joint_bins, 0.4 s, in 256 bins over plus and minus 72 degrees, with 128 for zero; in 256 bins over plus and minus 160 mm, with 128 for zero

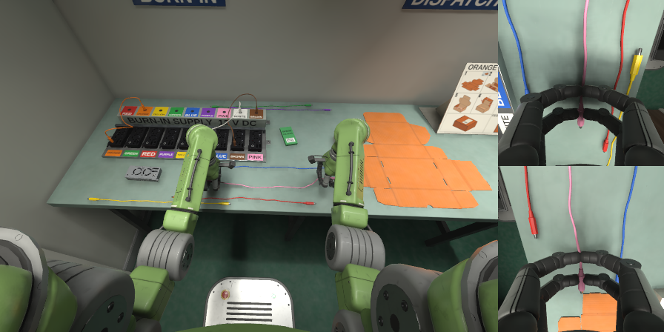R joints 11 -13 75 46 52 -137 42, 504 -277 47, 0 0 -100, 100 -1 0, 0, tips 18 -5 130, 18 5 130, -18 10 129, -18 -10 129. L joints -7 -16 71 50 49 -133 56, 495 148 22, 0 1 -100, -100 1 0, 0, tips 19 7 130, 18 -5 130, -18 -10 129, -18 10 129. Torso joints 669. Base. Camera 105 1 704, 57 1 -82, 2 -100 0

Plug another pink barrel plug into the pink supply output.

128 128 128 128 128 128 128 0 128 128 128 128 128 128 128 128 128 128 128 128 128 128 128 128 128 128 128 0 128 128 128 128 128 128 128 128 128 128 128 128 128 128 128 128
